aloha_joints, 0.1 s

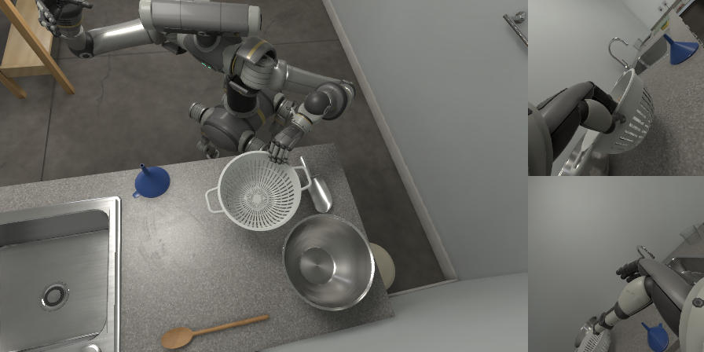R joints 111 39 -10 116 -93 69 -81, 587 -111 436, -7 100 -3, 99 7 10, 81, tips 13 -10 103, 18 89 104, 3 90 105, -11 90 102, -24 88 86. L joints 148 126 -76 135 99 -58 -4, 482 432 165, 47 4 -88, -86 23 -45, 0, tips 16 -36 103, 17 -46 105, 3 -41 104, -10 -38 102, -22 -41 91. Torso joints 111. Camera 884 581 908, -40 -17 -90, -55 83 9
[2.579, 2.193, -1.330, 2.353, 1.729, -1.005, -0.073, 0.00, 0.016, -0.036, 0.103, 0.017, -0.046, 0.105, 0.003, -0.041, 0.104, -0.010, -0.038, 0.102, -0.022, -0.041, 0.091, 1.932, 0.675, -0.175, 2.023, -1.617, 1.202, -1.422, 1.00, 0.013, -0.010, 0.103, 0.018, 0.089, 0.104, 0.003, 0.090, 0.105, -0.011, 0.090, 0.102, -0.024, 0.088, 0.086, 0.111]

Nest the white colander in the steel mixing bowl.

[2.563, 2.160, -1.267, 2.326, 1.704, -1.024, -0.028, 0.01, 0.017, -0.070, 0.079, 0.016, -0.020, 0.090, 0.004, -0.031, 0.097, -0.009, -0.034, 0.099, -0.022, -0.040, 0.091, 1.931, 0.676, -0.174, 2.023, -1.616, 1.202, -1.423, 1.00, 0.013, -0.010, 0.103, 0.018, 0.089, 0.104, 0.003, 0.090, 0.105, -0.011, 0.090, 0.102, -0.024, 0.088, 0.086, 0.111]
